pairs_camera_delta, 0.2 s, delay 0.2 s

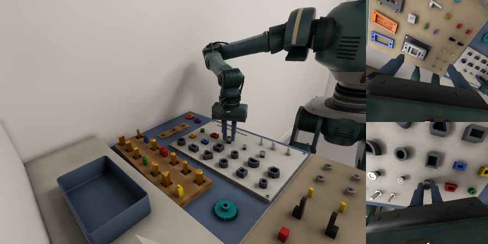R 164 52 726, 8 90 43, -92 -10 38, 18. L 427 -6 272, 8 89 44, -83 -19 53, 110. Base. Camera 420, -8 -89 -44

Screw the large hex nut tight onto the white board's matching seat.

R: position x=-1 y=+0 z=+0 rotation rx=+1.1 ry=+12.3 rz=+6.1 grip=-9 | L: position x=+0 y=+0 z=+0 | base forward=+0 left=+0 turn_left=+0.0
